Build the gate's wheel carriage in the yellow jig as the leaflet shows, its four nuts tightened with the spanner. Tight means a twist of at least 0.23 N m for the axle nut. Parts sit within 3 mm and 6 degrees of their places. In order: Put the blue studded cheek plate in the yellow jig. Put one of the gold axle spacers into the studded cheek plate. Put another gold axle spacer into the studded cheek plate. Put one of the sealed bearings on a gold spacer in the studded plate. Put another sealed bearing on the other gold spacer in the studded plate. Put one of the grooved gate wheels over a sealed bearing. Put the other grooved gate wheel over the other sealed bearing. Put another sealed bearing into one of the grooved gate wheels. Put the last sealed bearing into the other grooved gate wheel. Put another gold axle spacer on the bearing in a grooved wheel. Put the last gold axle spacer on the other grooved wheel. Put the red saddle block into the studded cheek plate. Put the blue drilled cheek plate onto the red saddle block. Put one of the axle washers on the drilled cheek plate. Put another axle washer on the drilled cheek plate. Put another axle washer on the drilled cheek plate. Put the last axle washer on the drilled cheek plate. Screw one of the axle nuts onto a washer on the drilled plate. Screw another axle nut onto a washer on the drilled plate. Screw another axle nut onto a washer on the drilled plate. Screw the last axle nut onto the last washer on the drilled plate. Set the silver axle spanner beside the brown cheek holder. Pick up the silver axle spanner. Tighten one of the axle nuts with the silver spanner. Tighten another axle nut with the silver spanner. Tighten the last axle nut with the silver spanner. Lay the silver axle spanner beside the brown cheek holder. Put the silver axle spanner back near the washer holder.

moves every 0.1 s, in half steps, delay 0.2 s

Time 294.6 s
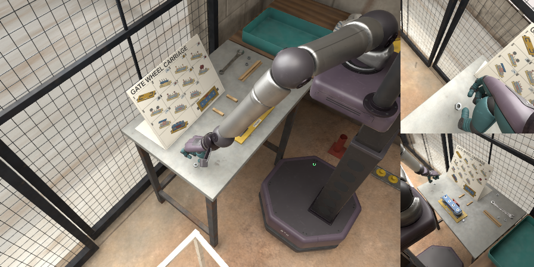C554 R480759407500600500410500544015t517526606i517568608m506543574r490540566l478539560e549630392

R506554503
R504548503498502502500
R504536501
R504526501t500505500i500494500
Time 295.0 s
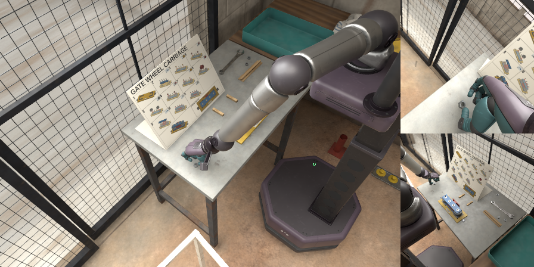C554 R480766407500600500410500544015t517526606i517568608m506543574r490540566l478539560e548636392

R502514500
Ri501494500
R502502500i501494500
R504502501t501501500i501495500
